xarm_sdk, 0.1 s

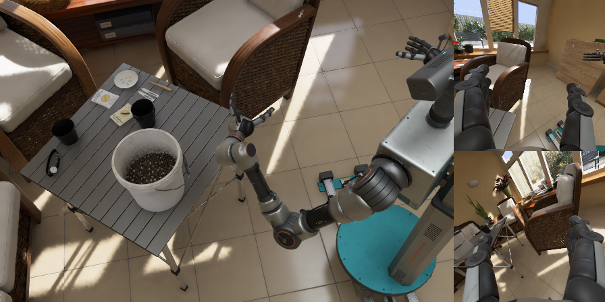R 361 -451 214, 98 16 -7, 12 -91 -39, 126, tips 0 -75 145, 23 74 147, 0 74 147, -23 74 147. L 617 188 260, 38 -92 -7, -93 -38 0, 126, tips 0 76 145, 23 -74 147, 0 -74 147, -23 -74 147. Camera -115 962 1609, 41 -36 -84, -73 -68 -7
right.set_servo_cartesian([361.5, -451.4, 214.1, -100.1, -66.7, -71.5])
right.set_gripper_position(850)
right.move_thumb(0.0, -75.3, 145.1)
right.move_index(23.0, 73.6, 146.7)
right.move_middle(0.0, 73.6, 146.7)
right.move_ring(-23.0, 73.6, 146.7)
left.set_servo_cartesian([617.4, 187.6, 259.7, -179.5, -86.0, -68.3])
left.set_gripper_position(850)
left.move_thumb(0.0, 75.7, 144.9)
left.move_index(23.0, -74.1, 146.5)
left.move_middle(0.0, -74.1, 146.5)
left.move_ring(-23.0, -74.1, 146.5)

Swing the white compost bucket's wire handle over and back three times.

right.set_servo_cartesian([361.6, -451.6, 213.9, -100.1, -66.7, -71.6])
left.set_servo_cartesian([617.8, 194.0, 257.4, -166.6, -84.0, -80.7])
left.move_thumb(0.0, 74.7, 144.9)
left.move_index(23.0, -73.1, 146.5)
left.move_middle(0.0, -73.1, 146.5)
left.move_ring(-23.0, -73.1, 146.5)
